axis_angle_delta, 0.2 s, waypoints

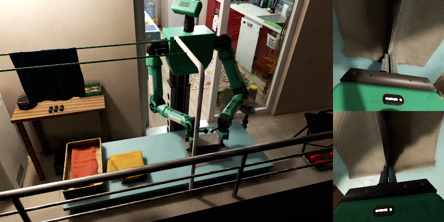R 531 -109 834, 0 0 -100, 100 -1 0, 3. L 533 107 834, 0 1 -100, -100 1 0, 4. Base. Camera 1685 -582 2013, -79 21 -58, 25 97 1

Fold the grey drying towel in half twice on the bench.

right position: 0.0 0.0 1.7; rotation: -0.22 -0.98 0.00 1.3; gripper: 0.6
left position: 0.1 0.1 1.7; rotation: -0.18 -0.98 0.00 1.3; gripper: 0.6
base: 0.0 0.0 0.0
